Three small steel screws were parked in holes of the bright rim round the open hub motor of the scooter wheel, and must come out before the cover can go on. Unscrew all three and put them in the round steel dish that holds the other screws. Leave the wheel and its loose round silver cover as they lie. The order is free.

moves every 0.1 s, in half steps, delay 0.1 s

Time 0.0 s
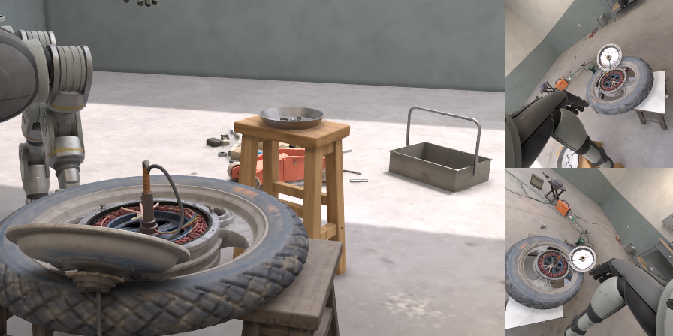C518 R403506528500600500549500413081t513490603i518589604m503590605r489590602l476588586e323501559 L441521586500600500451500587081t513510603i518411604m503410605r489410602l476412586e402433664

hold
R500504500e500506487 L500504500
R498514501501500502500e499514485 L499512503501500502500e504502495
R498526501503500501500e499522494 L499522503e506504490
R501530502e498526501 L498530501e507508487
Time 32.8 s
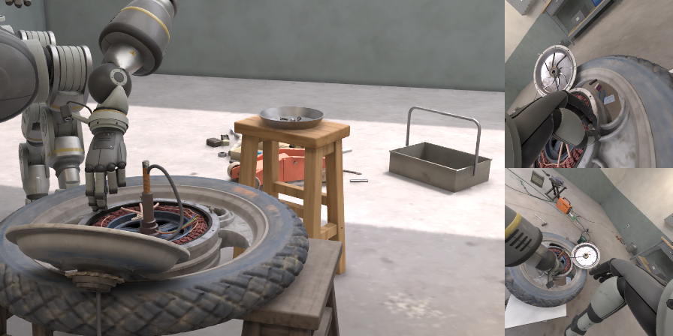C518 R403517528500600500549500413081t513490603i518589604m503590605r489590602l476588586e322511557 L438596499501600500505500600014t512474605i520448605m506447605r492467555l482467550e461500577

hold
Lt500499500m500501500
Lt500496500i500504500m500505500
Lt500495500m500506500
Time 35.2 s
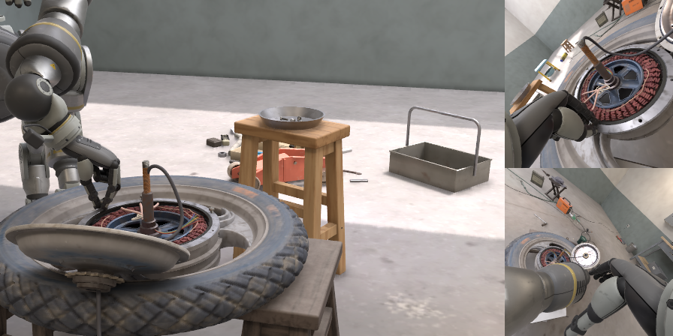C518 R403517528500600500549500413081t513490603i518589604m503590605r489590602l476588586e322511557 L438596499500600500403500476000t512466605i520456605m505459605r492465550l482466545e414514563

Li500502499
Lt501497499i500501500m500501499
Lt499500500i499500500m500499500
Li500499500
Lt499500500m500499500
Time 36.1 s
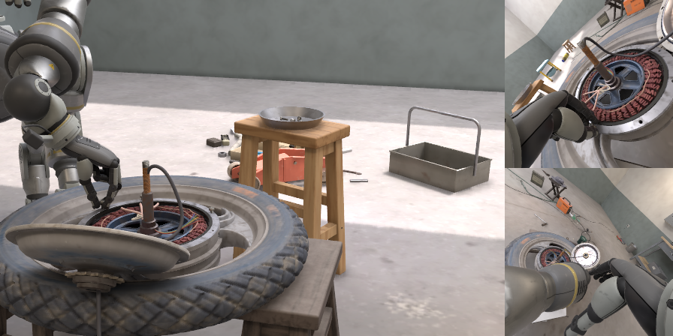C518 R403517528500600500549500413081t513490603i518589604m503590605r489590602l476588586e322511557 L439596499501600500403501476001t512469605i520453606m505457605r492465550l482466545e414514563

Lt501505499i500495500m500489499r500502503
Lt500502500i500498500m500494500l500500501
Lm501500500r500500502l500500501
Lt500499500l500500501
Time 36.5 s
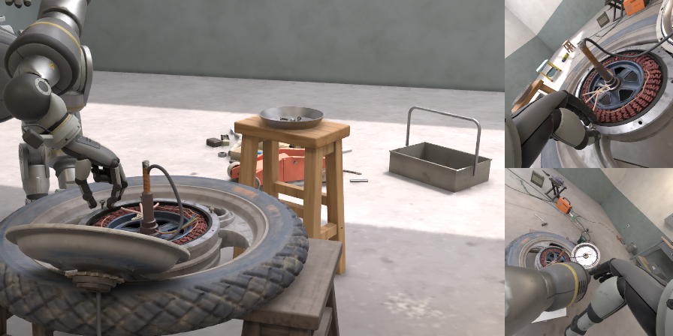C518 R403517528500600500549500413081t513490603i518589604m503590605r489590602l476588586e322511557 L439596498501600500403501476016t513474604i520447605m505445605r492467553l482466546e414514563

Lm500502500r500500501l500500501
Lr500500502l501501503
L502500499500526500500
L503500501500570500500
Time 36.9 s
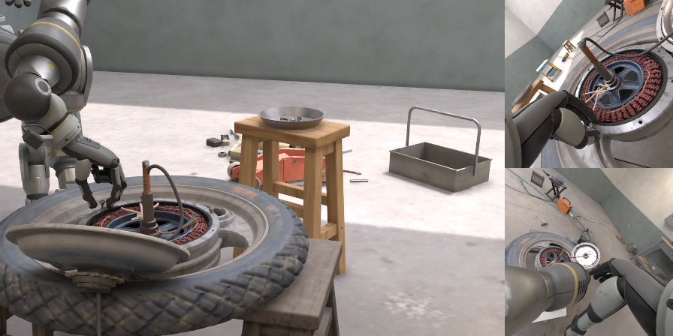C518 R403517528500600500549500413081t513490603i518589604m503590605r489590602l476588586e322511557 L439596498500600500402500479014t513474604i520448605m505447605r492467555l482467549e414514563

L502502504500598500500e564502584
L499500503500604500500
L499500503501604502500
L499500503499606503500e603474546
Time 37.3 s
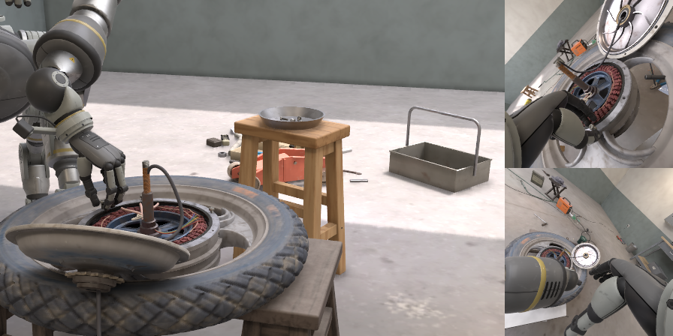C518 R403517528500600500549500413081t513490603i518589604m503590605r489590602l476588586e322511557 L439596498501600500412500548014t513474604i520448605m505448605r492467556l482467550e426515578

L501500502498606501500
L503500501500604500500
L502500499501604502500e615446469
L503500501501602502500
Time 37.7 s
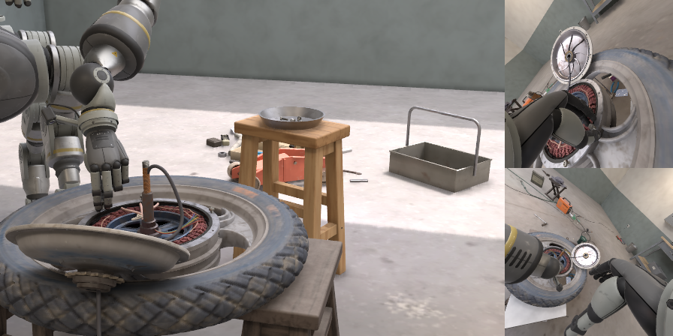C518 R403517528500600500549500413081t513490603i518589604m503590605r489590602l476588586e322511557 L438596499501600500474500596014t513474604i520448605m505448605r492467556l482467550e448508584

L508500503501576502500
L510500502499536503500
hold
L500500500500500500500
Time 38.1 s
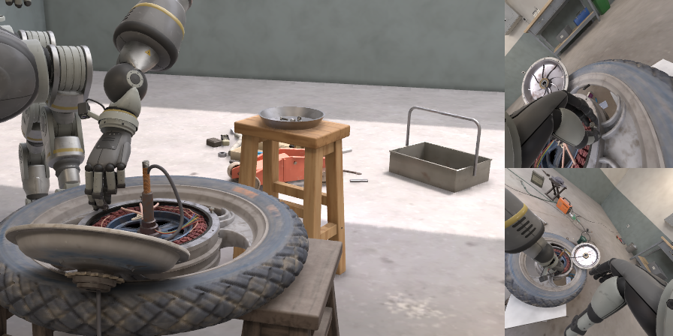C518 R403517528500600500549500413081t513490603i518589604m503590605r489590602l476588586e322511557 L439596499500600500519500598014t513474604i520448605m505448605r492467556l482467550e465497574

Lt500497500i500504500m500503500
Lt500495500i500505500m500505500
Li500506500
Lt500495500i500506500m500505500
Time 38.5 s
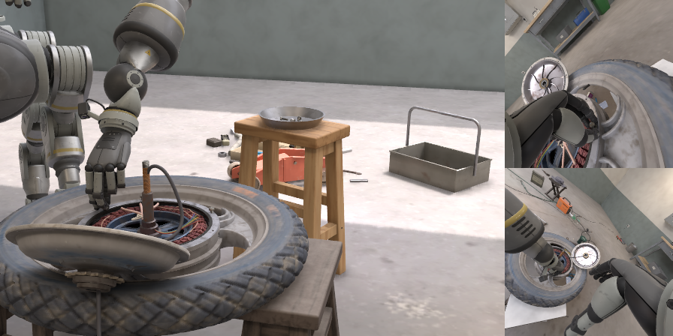C518 R403517528500600500549500413081t513490603i518589604m503590605r489590602l476588586e322511557 L439596499500600500518500598007t513470605i520451606m505451605r492467556l482467550e465497574

Lt500495500i500506500m500505500
Lt500495500i500502499m500505500
Lt500497499i499504499m500500499
Lt501495498i498505498m500500499r500500498l500500499
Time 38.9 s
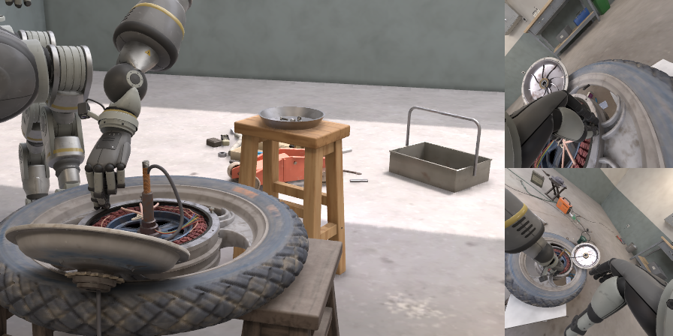C518 R403517528500600500549500413081t513490603i518589604m503590605r489590602l476588586e322511557 L439596499500600500518500598000t512467605i521455606m505456605r492467556l482467550e465497574

L500500500500478500500i499504498l500500498
L499500498500438500500r500500497e445540549
L499498498500410500500t502493498i500502499l500500498
L502498499500398500500t501494498i499502499r500500498l500500498e392556540
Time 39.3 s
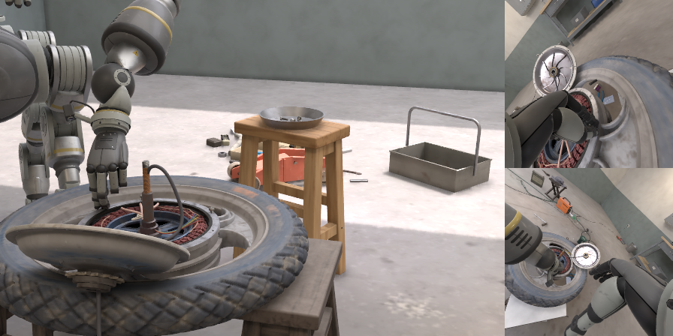C518 R403517528500600500549500413081t513490603i518589604m503590605r489590602l476588586e322511557 L439596499500600500488500599000t512468605i520458605m505455605r492467553l482467548e459502579

L503498501499394498500r500500498
L502498499499394498500t500492498i500502499m500503499l500499499e391538489
L503500501501396497500e406526463
L502500499501396497500r500499499l500499499e418518443
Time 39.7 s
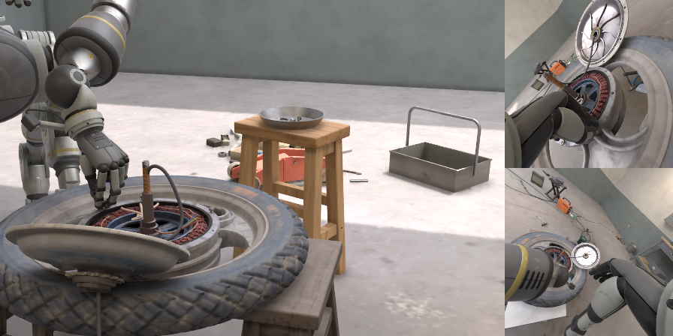C518 R403517528500600500549500413081t513490603i518589604m503590605r489590602l476588586e322511557 L439596498499600499420500560000t512468605i519461604m505456605r492467551l482467546e435512583

L500498500502396499500
L502498499500396500500
L500498500500416500500t501493497i500499500r499499499
L498498501502458499500t501494498i500498501
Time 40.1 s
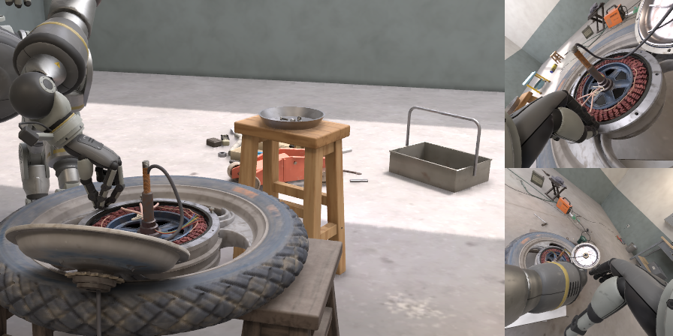C518 R403517528500600500549500413081t513490603i518589604m503590605r489590602l476588586e322511557 L439596498499600499401499486000t512468605i519463604m505456605r492466550l482466545e418515568

Lm500502499
Lr500500501l500500501
Lt501494498
Lm500502499
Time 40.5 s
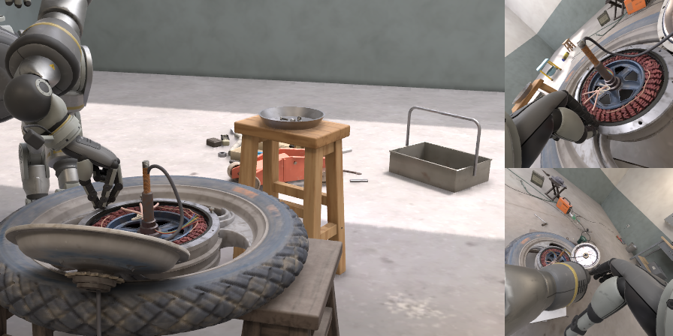C518 R403517528500600500549500413081t513490603i518589604m503590605r489590602l476588586e322511557 L439596498500600500403500475000t512467605i520460605m505456605r491465550l482466546e414514563

Lt500499499i501494501m500498500r500500502l500500501
Lt500504500i501491501m500494500r500501504l501501502
Lt500506500i500489500m500493500l501501503
Lt500506500i501488500m500494500
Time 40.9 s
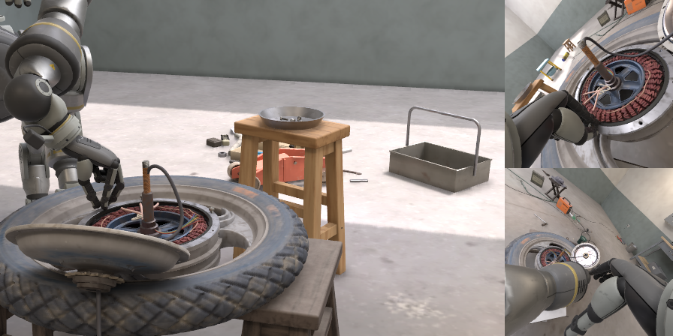C518 R403517528500600500549500413081t513490603i518589604m503590605r489590602l476588586e322511557 L439596498500600500403500475003t513470605i520456606m505452605r492466553l482467547e415514563

Li500490499m500497500r500500501
Lt500501500i500497499r500500501l500500501
hold
hold
Li500501500
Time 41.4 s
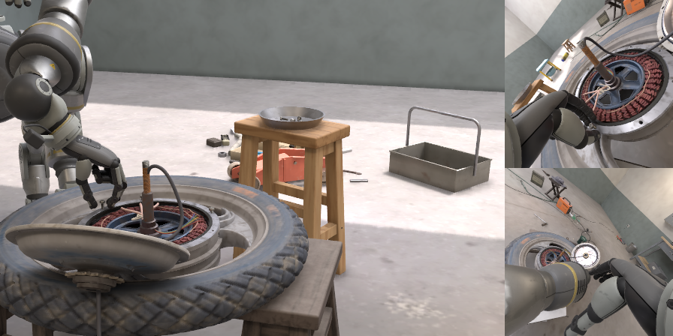C518 R403517528500600500549500413081t513490603i518589604m503590605r489590602l476588586e322511557 L439596499500600500403500476014t513474605i520447605m506448605r492466555l482467550e415514563

L500500500500520500500
L502500499500562500500e539504554
L501502502500592500500
L499502503500602500500
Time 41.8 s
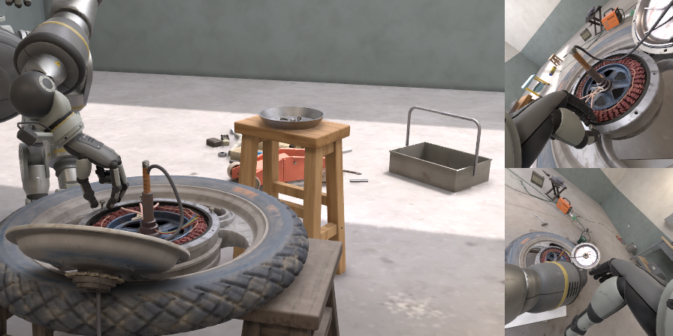C518 R403517528500600500549500413081t513490603i518589604m503590605r489590602l476588586e322511557 L439596498500600500400500507014t513474605i520448605m506448605r492466556l482467550e418515568

L499500503500606500500e591486565
L501500502498606501500
L501500502499606503500
L500498500501606502500e610456503
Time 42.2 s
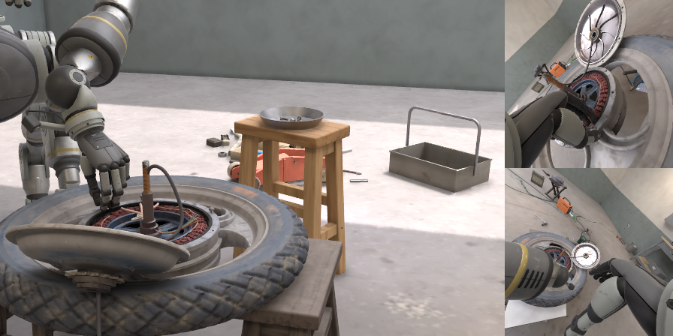C518 R403517528500600500549500413081t513490603i518589604m503590605r489590602l476588586e322511557 L439596499501600500435500576014t513474605i520448605m506448605r492466556l482467550e437512582

L502500499500606500500
L503500501499604503500
L504500503499584503500
L508498503500542500500
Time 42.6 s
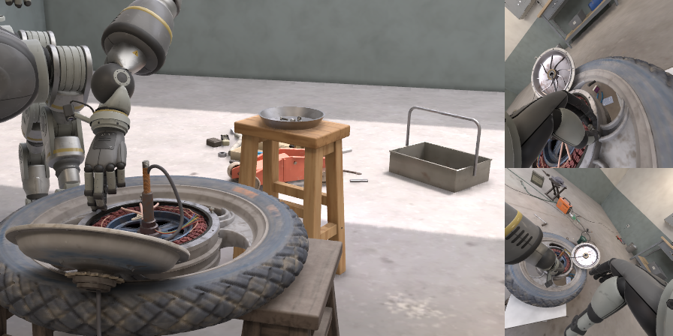C518 R403517528500600500549500413081t513490603i518589604m503590605r489590602l476588586e322511557 L439596499501600500507500600014t513474605i520448605m506448605r492466556l482467550e459502578

hold
hold
L503500496t500497500i500502500m500503500
Lt500495500i500504500m500505500
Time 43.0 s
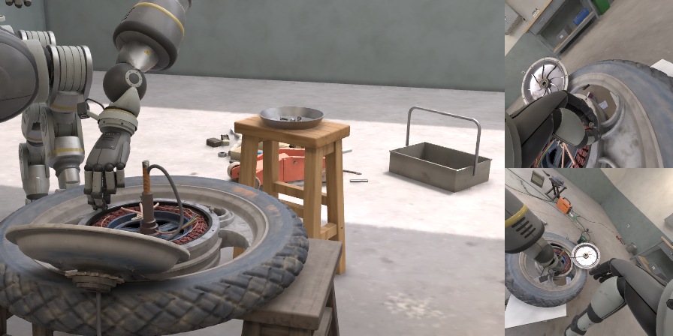C518 R403517528500600500549500413081t513490603i518589604m503590605r489590602l476588586e322511557 L439596499500600500518500598013t513474605i520448605m506448605r492466556l482467550e465497574

Lt500495500i500504500
Lt500495500i500505500m500505500
Lt500495500i500505500m500505500
Lt500495500i500505500m500505500
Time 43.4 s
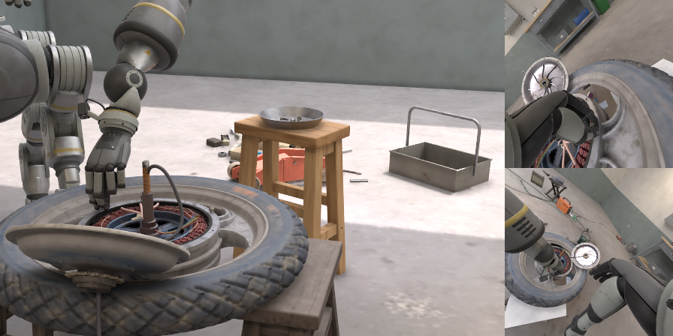C518 R403517528500600500549500413081t513490603i518589604m503590605r489590602l476588586e322511557 L439596499500600500518500598003t513468605i520452605m506454605r492466556l482467550e465497573

Lt500498499i500501500m500501500
Lt501494498i499502499m500501499r500500499l500500499
L498500501500482500500r500500497l500500498
L497500499500440500500t501492498i499504499m499503499e447538546
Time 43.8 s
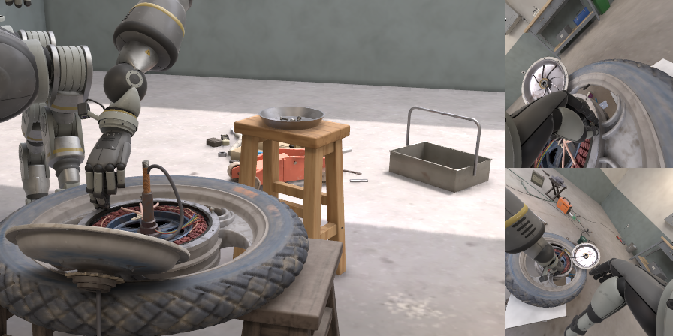C518 R403517528500600500549500413081t513490603i518589604m503590605r489590602l476588586e322511557 L439596499501600500516500599000t513467605i520454606m506457605r492466555l482467549e465497573

L496500497500406500500l501500498
L498498496498396501500r500500498l501500498e392556540
L499498498497394499500i500501499r500500498
L501498497499394498500e392540488
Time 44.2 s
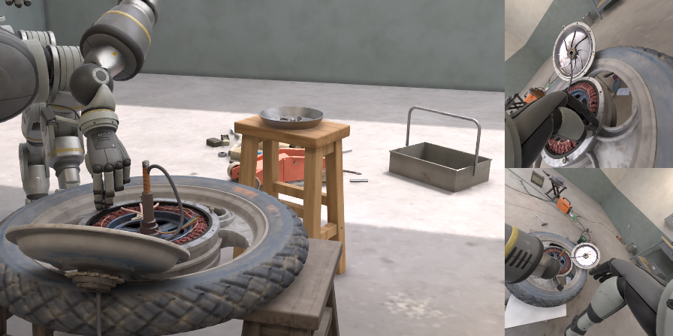C518 R403517528500600500549500413081t513490603i518589604m503590605r489590602l476588586e322511557 L439596499499600500451500587000t512467605i520456605m505458605r492466552l483467547e448507583

L501498497499394498500
L501498497499394498500r500499499l500499499e416520442
L500498496501394497500
L502498495502394499500i499502500r500499499
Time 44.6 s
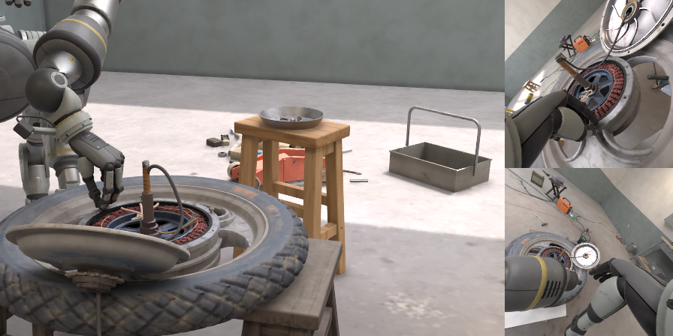C518 R403517528500600500549500413081t513490603i518589604m503590605r489590602l476588586e322510557 L439596499499600499403500525000t512466605i520456605m505458605r492466551l482466546e427514577

L501496497500414500500t501492497r500499499e453498427
L501496497501456497500
hold
hold
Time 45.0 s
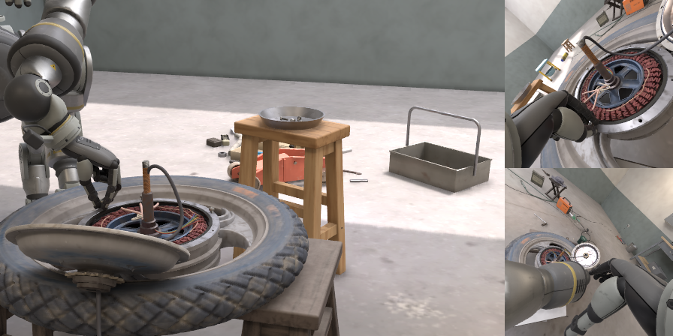C518 R403517528500600500549500413081t513490603i518589604m503590605r489590602l476588586e322511557 L438596499500600500403500476000t512466605i520456605m505458605r492465550l482466545e416514563

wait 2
L504494498
L504492498
L504490498
L504488498
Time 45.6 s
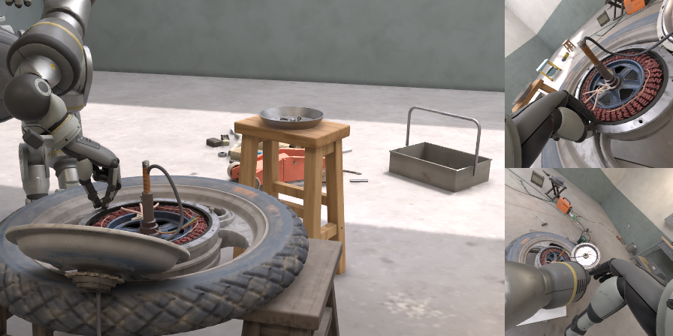C518 R403517528500600500549500413081t513490603i518589604m503590605r489590602l476588586e322511557 L438596499500600500403500476000t512466605i520455606m505458605r492465550l482466545e416514563

L504488498
L504488498
L502490499
L502490499
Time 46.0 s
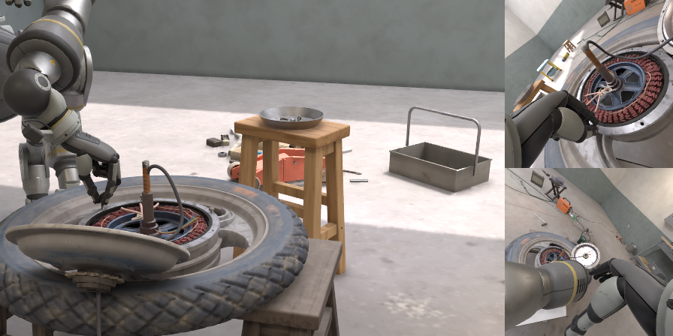C518 R403517528500600500549500413081t513490603i518589604m503590605r489590602l476588586e322511557 L438594499500600500403500476000t512466604i520456605m505458605r492465550l482466545e416514564

L502490499t500497499
L501488497
L500490500t500497499i500502499
L500492500
